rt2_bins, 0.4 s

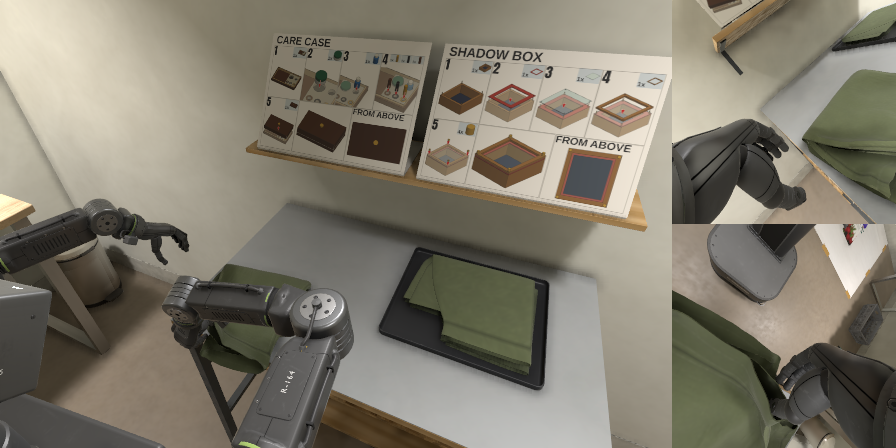R 459 118 48, 72 11 -68, -66 39 -64, 19, tips 13 24 104, 18 55 105, 3 56 105, -11 56 102, -23 58 92. L 596 279 131, -1 -15 -99, -94 35 -5, 48, tips 12 -9 104, 18 -69 105, 3 -70 105, -10 -70 102, -23 -72 92. Base. Camera 17 -374 782, 75 26 -60, 30 -95 -3

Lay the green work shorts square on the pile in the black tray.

0 125 127 130 128 128 128 193 128 128 128 128 128 128 128 128 128 128 128 128 128 128 128 128 128 128 128 128 128 103 128 128 128 128 128 128 128 128 128 128 128 128 128 128 128 128 128 128
